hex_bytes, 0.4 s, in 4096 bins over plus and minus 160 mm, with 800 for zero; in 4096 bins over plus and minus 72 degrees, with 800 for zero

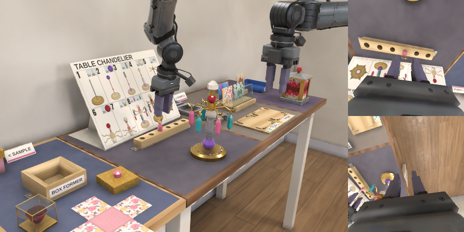R 313 253 970, 0 100 0, 74 0 -68, 31. L -29 375 1079, -10 99 8, -63 0 -77, 31. Base. Camera 483, 1 34 94, 100 -3 0

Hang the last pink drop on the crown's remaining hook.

97B7C77E1800800800AA47E37D382F800800800AA4800800800
